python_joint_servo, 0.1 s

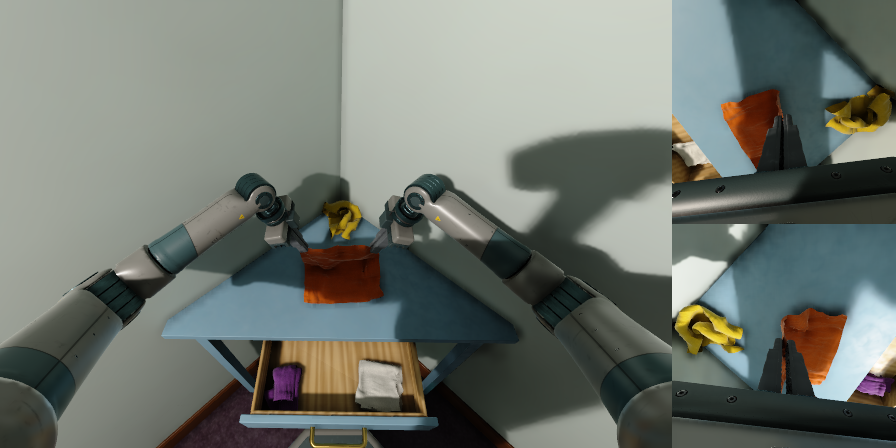R joints 42 28 -50 95 -125 84 -43, 633 -114 924, 14 31 -94, -99 1 -14, 7. L joints 44 27 -53 94 -123 83 -44, 636 96 922, 13 -31 -94, 99 -2 14, 2. Torso joints 873. Base. Head 0 49. Camera 135 0 1596, 66 0 -75, 0 -100 0
right.servo_j([0.739, 0.492, -0.870, 1.662, -2.174, 1.471, -0.751])
right.gripper.move(0.007)
left.servo_j([0.775, 0.473, -0.926, 1.632, -2.154, 1.444, -0.762])
left.gripper.move(0.002)
torso.move(0.873)
base.move(0.000, 0.000, 0.000)
head.move(0.000, 0.848)

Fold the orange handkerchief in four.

right.servo_j([0.736, 0.494, -0.871, 1.667, -2.183, 1.470, -0.744])
right.gripper.move(0.005)
left.servo_j([0.772, 0.473, -0.928, 1.639, -2.164, 1.444, -0.756])
left.gripper.move(0.000)
